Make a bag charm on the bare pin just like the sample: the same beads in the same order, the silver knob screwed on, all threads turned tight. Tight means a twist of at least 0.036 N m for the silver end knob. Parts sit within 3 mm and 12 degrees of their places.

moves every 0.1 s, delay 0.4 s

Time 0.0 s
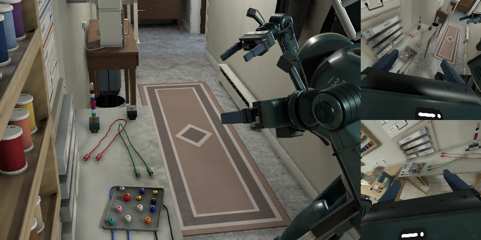C526 R541605583425538445451525584110e616650618 L532591447453544577587508549110e591628375

hold
R500498500 L500498500
R500493500e500492500 L500492500e500492500
R500485500e501485499 L500485500e500485500
R500478500e500478500 L500478500e500478500
R500473500e498474503 L500474500e500473498
R500472500e497473504 L500472500e500471498
R500476500e499476502 L500475500e500475499
R500479500e500479500 L500479500e500479500
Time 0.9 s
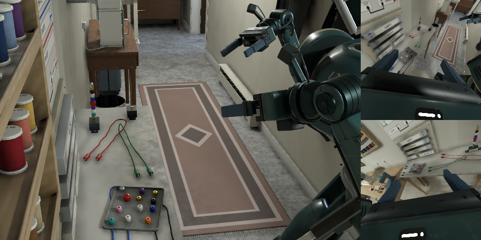C526 R541600583425538445451525584110e616647618 L532586447453544577587508549110e591624374

R500480500e500480499 L500480500e500481501
R500479500e500479499 L500479500e500480501
R500478500e500478500 L500478500e500478500
R500479500e500479500 L500479500e500479500
R500480500e500480500 L500480500e500480500
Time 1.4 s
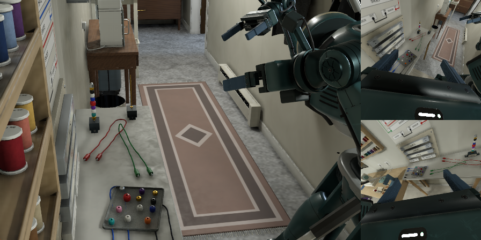C526 R541587583425538445451525584110e616634620 L532574447453544577587508549110e591611374

R500484500e502483497 L500484500e500484502
R500490500e504489494 L500490500e500491503
hold
hold
hold
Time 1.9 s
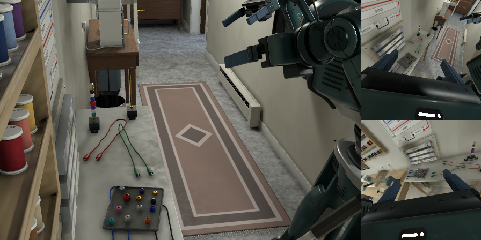C526 R541576583425538445451525584110e616623620 L532563447453544577587508549110e591600374

hold
hold
B502498504
B507494517
B515488535
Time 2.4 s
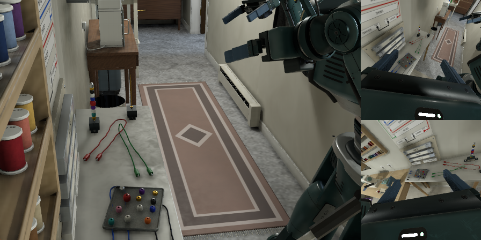C526 R541575583425538445451525584110e617620618 L532561447453544577587508549110e591598375

B522482552
B526478562
B527477565
B526479561
B521483551
B515488535
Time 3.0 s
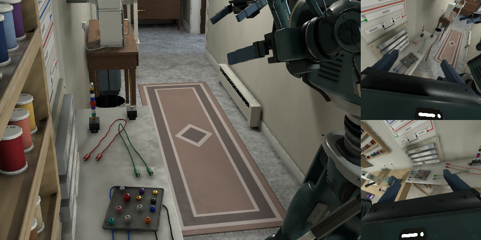C526 R529575580430538439444525579110e601620622 L533561444446543572582508556110e597598377

B507495516
hold
hold
hold
hold
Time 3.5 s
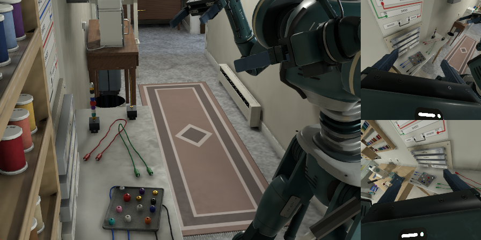C526 R502575570444538426430525566110e565620625 L533561438433544560570508571110e609598384

hold
hold
R497503498501499500500
R492509496502498500500
R486518489503497500500
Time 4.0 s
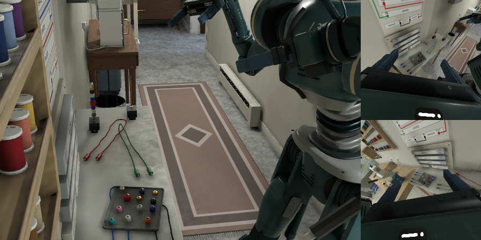C526 R502575569444538426429525566110e564620625 L533561437433544560569508572110e610598384

R483526482504496500500
R482533474506494501500
R482538468507493501500
R485540465507493501500
R488540463507494500500
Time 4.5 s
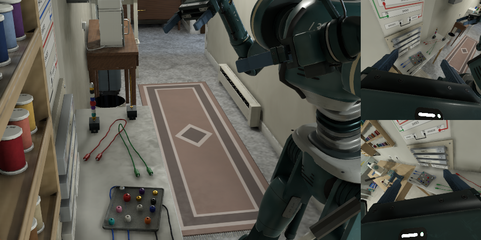C526 R498580566447541426427523565110e564620625 L533561437433544560569508572110e610598384

R490539463506494500500
R489539465507493501500
R487539466507493501500
R485539468507493501500
R483539468507493501500
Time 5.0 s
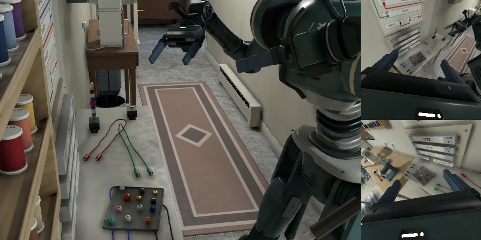C526 R489600549456550425420515558110e562619626 L533561437433544560569508572110e610598384

R483539468507494501500
R483539468507494500500
R483539468507493500500
R482538468507493501500
R482538468506493501500
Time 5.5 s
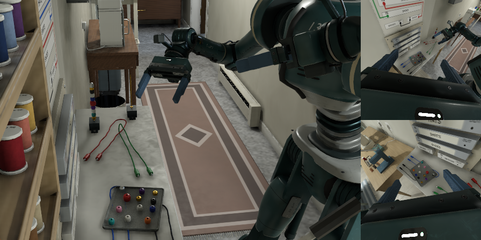C526 R482621531465559427413508548110e549616625 L533561437433544560569508572110e610598384

R483535470506494501500
R486531474506495501500
R490522482504496500500
R493514489503498500500
R496506495
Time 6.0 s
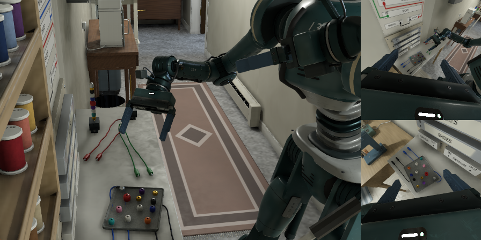C526 R473641515474567430407502537110e535624609 L533561437433544560569508572110e610598384

R499502498
hold
hold
R501501500500498500460
R501503501500495500460
